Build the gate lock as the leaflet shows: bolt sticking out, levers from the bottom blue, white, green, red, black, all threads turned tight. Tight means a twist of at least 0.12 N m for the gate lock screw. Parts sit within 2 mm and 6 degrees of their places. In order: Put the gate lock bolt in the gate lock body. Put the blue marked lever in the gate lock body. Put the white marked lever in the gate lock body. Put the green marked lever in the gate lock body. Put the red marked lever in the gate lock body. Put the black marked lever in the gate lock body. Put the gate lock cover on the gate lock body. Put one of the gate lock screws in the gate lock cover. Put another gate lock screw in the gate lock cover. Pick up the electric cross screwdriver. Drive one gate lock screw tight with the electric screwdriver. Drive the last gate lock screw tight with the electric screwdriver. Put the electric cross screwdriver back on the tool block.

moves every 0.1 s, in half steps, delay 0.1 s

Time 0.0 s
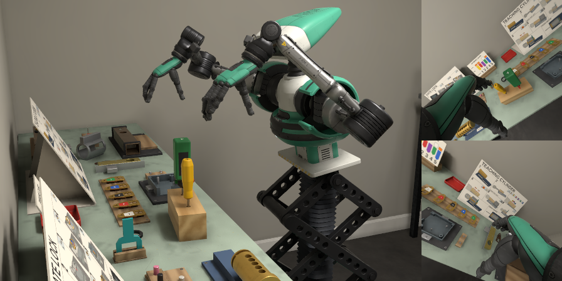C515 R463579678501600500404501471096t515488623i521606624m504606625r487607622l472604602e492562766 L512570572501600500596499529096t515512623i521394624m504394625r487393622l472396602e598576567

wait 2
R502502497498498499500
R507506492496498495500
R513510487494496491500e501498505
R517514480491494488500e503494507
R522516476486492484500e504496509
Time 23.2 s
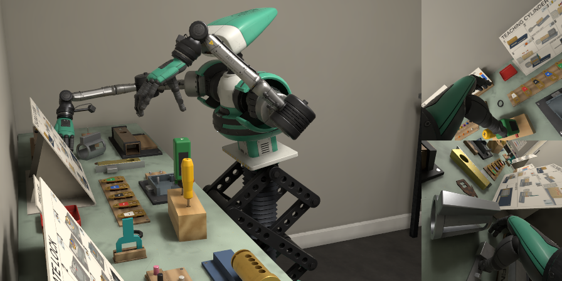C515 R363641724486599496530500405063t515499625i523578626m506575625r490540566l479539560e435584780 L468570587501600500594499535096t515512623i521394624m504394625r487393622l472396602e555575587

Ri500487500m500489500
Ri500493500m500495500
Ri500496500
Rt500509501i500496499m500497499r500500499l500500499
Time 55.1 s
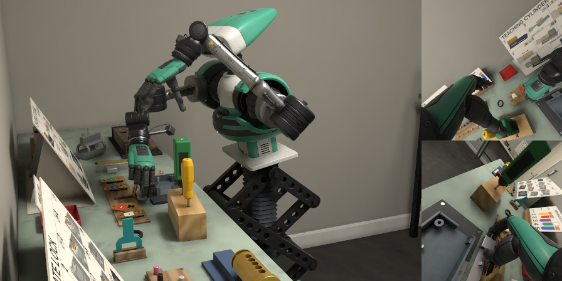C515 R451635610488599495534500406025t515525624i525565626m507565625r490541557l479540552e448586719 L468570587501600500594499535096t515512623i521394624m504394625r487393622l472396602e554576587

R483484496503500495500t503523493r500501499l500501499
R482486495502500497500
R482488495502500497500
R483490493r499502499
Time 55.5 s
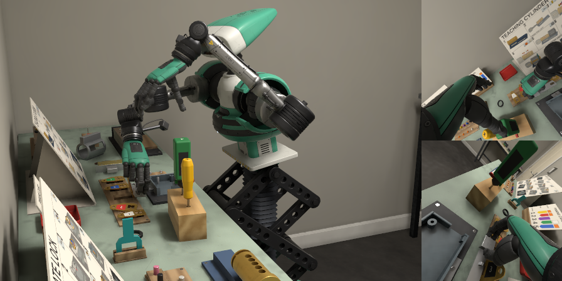C515 R448633609492600497534500406025t515526624i525565626m507565625r490542556l478542551e450585716 L468570587501600500594499535096t515512623i521394624m504394625r487393622l472396602e554576587

R483490493501500498500
R486492495501500498500
R492494497
hold
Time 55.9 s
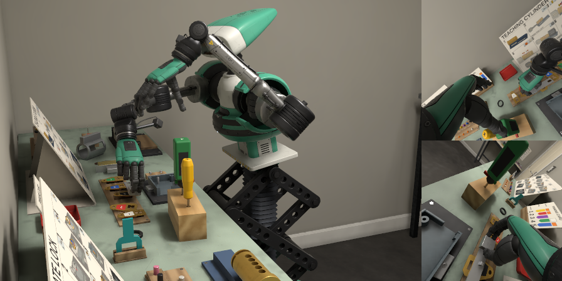C515 R445631608494600498534500406025t515526624i525565626m507565625r490543555l478542551e452585713 L468570587501600500594499535096t515512623i521394624m504394625r487393622l472396602e554576587

R500496500500500500500
hold
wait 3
R501488503t503527491i497485495m499489496
R501476503t504529490i497484495m499488495
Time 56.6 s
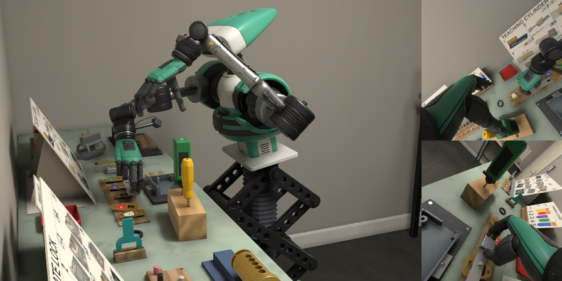C515 R445631608494600498534500406025t515526624i525565626m507565625r490543555l478542551e453585713 L468570587501600500594499535096t515512623i521394624m504394625r487393622l472396602e554576587

R508456506500502500500m499487495e492474512
R521444512500506500500t504530489e482460522
R542438527499512502500e466452542
R560444539499514502500e461452553
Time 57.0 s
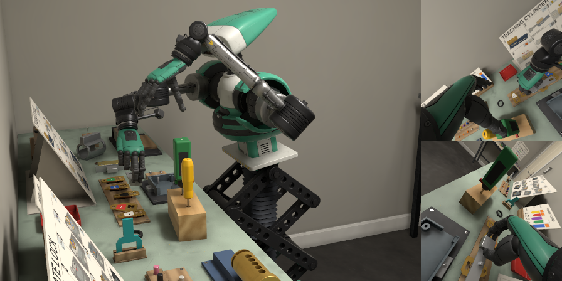C515 R447622609494600498531500405024t516526624i524565626m506565625r489543555l478542551e451580715 L468570586501600500594499535096t515512623i521394624m504394625r487393622l472396602e554576587

R574456544499512502500e468456551
R575472539t503529490i497483494e479464537
R567496527501496503500
R551522514501488503500
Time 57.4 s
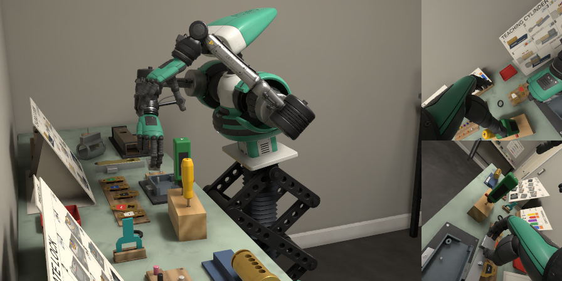C515 R461615617492600497525499403024t516526624i524565626m506565625r489543555l478542551e444571724 L468570587501600500594499535096t515512623i521394624m504394625r487393622l472396602e554576587

R534540504501488503500t503528491i498484495m499488496
R518548502500492500500
R509540501
R502524501t503527491i498485495m500489495
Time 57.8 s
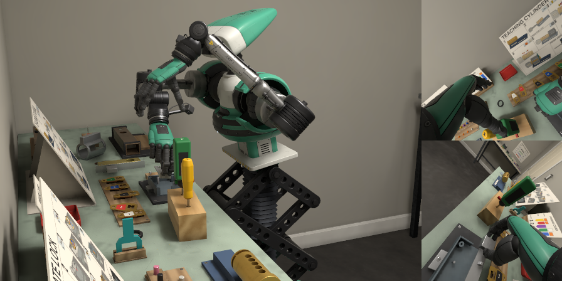C515 R467623619491600497532500405024t516526625i524565626m506565626r489543555l478542551e444574725 L468570587501600500594499535096t515512623i521394624m504394625r487393622l472396602e554576587

R500510500
Rt503525491m500490495
Rt502525492m500490496
hold
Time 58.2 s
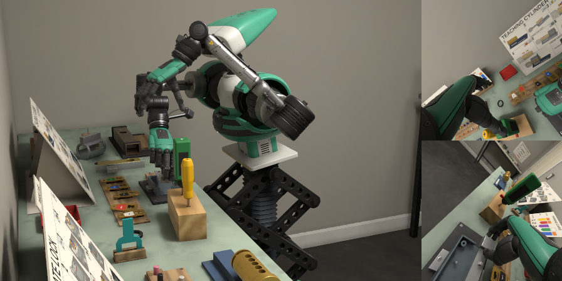C515 R467626618491600496532499405025t516525624i524565626m506565625r489543555l478542551e443576725 L468570587501600500594499535096t515512623i521394624m504394625r487393622l472396602e554576587

Rt503528491m499489496
Rt503528490
hold
hold
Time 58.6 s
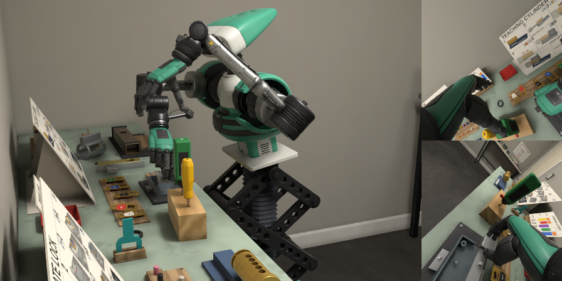C515 R467626618491600496532499405024t515526624i524565626m506565625r489543555l478542551e443576725 L468570587501600500594499535096t515512623i521394624m504394625r487393622l472396602e554576587

R502504501503500502500
R502508501505500503500
R502510501t503527491m500488495
R500508500i497484495
R500508500
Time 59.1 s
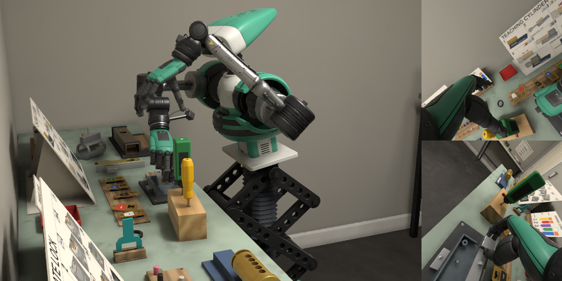C515 R467627619490599499532502405024t515526624i524565626m506565625r489543555l478542551e444576724 L468570587501600500594499535096t515512623i521394624m504394625r487393622l472396602e554576587

R500508500
R500506500
R502506501
R502504501
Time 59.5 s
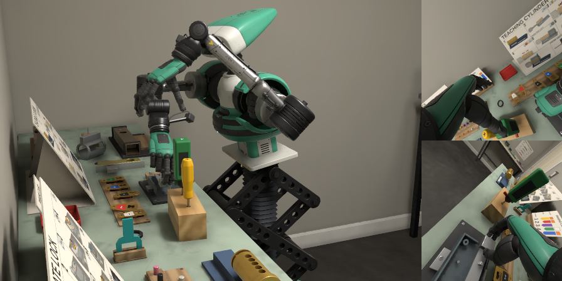C515 R467629618490599498532502405024t515526624i524565626m507565625r489543555l478542551e444577724 L468570587501600500594499535096t515512623i521394624m504394625r487393622l472396602e554576587

R502504501
R502504501500498500500e501494498
R503502502500496500500e501496498
R505500503500494500500
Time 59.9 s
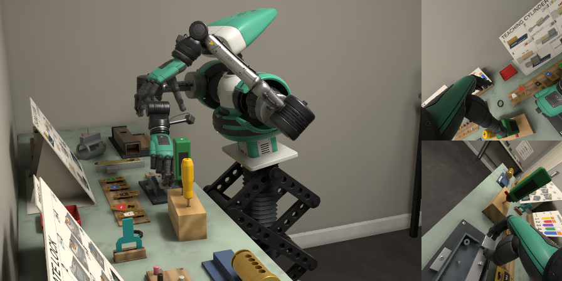C515 R467631619490599499532502405024t515526624i524565626m507565625r489543555l478542551e444577724 L468570587501600500594499535096t515512623i521394624m504394625r487393622l472396602e554576587

R505500503500494500500
R503502502501496498500
R502504501
hold
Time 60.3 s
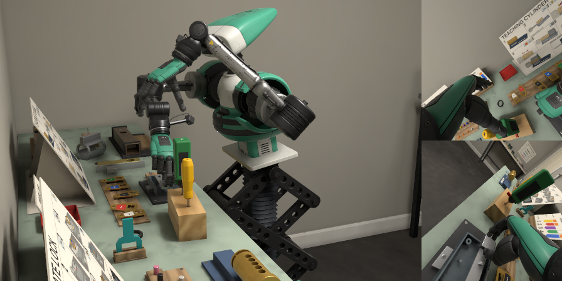C515 R468631619490599498535502406024t515526624i524565626m507565625r489543555l478542551e444578724 L468570587501600500594499535096t515512623i521394624m504394625r487393622l472396602e554576587

R502502501501500498500
hold
hold
R498502499503500492500
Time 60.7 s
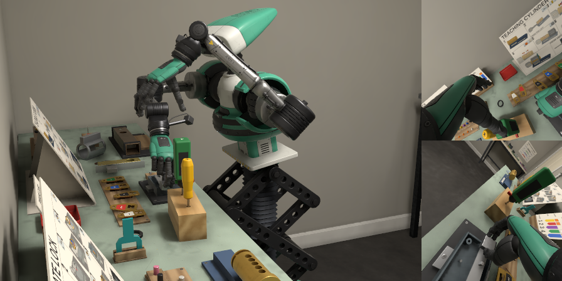C515 R468632619491600499535503406024t515526624i523565626m506565625r489543555l478542551e444578724 L468570587501600500594499535096t515512623i521394624m504394625r487393622l472396602e554576587

R497506498506502487500
R494512498507502483500
R494514498507502486500
R495512497
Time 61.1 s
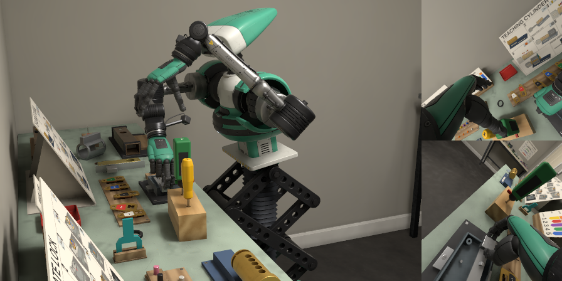C515 R467633619498600503535503406024t515526624i523565626m507565625r489543555l478542551e445581722 L468570587501600500594499535096t515512623i521394624m504394625r487393622l472396602e554576587

R499510494504502498500
R501508496
R501506498502500501500
hold
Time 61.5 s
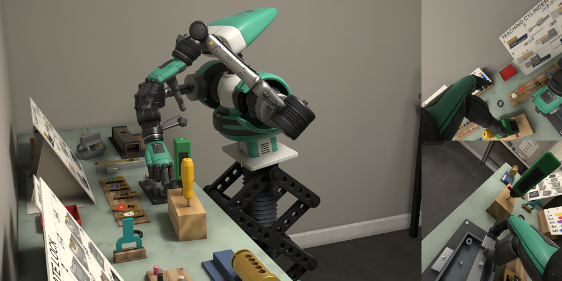C515 R467636618502600506534505406024t515526624i524565626m507565625r489543555l478542551e446583720 L468569587501600500594499535096t515512623i521394624m504394625r487393622l472396602e554576587

R500498500
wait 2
R500500500t501514497i499492498m499494498
Rt500501500i500499500m500499500
Rt500499500i500501500m500501500
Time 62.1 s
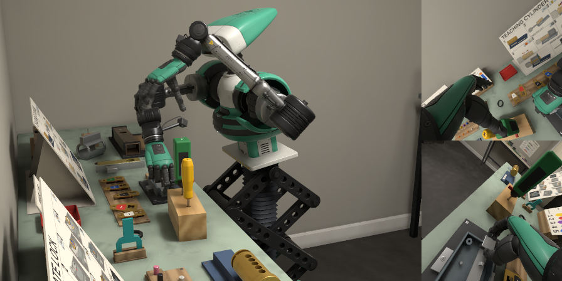C515 R467636618502600506534505406025t515526624i524565626m506565625r489543555l478542551e447583720 L468570587501600500594499535096t515512623i521394624m504394625r487393622l472396602e554576587

Rt500499500i500502500m500502500
Rt500499500i500503500m500503500
Rt500499500i500503500m500503500
Rt500496499i500507499m500506499r500498504l500499503
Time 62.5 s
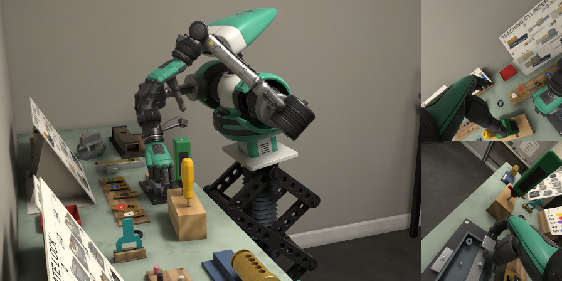C515 R467636618502600506534505406030t515523625i524567626m506567626r489543555l478542551e447583720 L468570587501600500594499535096t515512623i521394624m504394625r487393622l472396602e554576587

Ri500505499
Rt500499500m500503500r500498507l501498506
Rt500501500i500501500r500500504l500499504
R500494500i500499500r500500504l500500503
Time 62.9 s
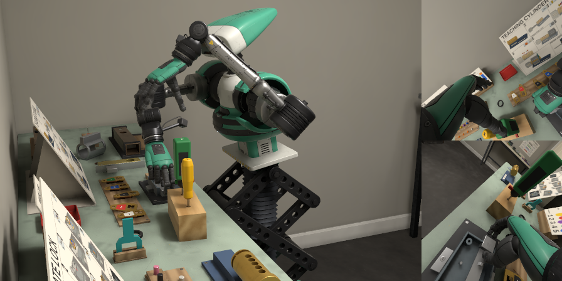C515 R467636618502600506534505406039t515519624i524573625m506573625r490541560l478540554e447583720 L468570587501600500594499535096t515512623i521394624m504394625r487393622l472396602e554576587

R500486500l500500502
R500468500t500501500r500500502
R502448501r500500502
R502430501l501500501e500462500
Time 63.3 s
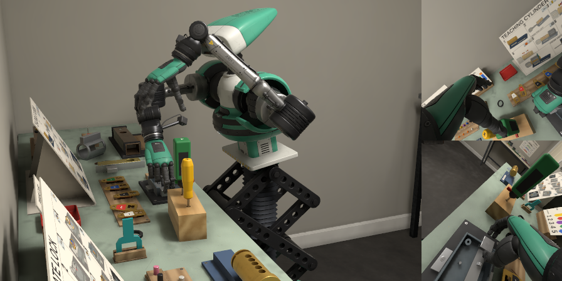C515 R467633618502600506534505406037t515521624i524572625m506573625r490541564l478540558e447582720 L468570587501600500594499535096t515512623i521394624m504394625r487393622l472396602e554576587

R502420501r500499501e503456499
R500422500
R500432500r500499501l500499501
R502452501e506466499
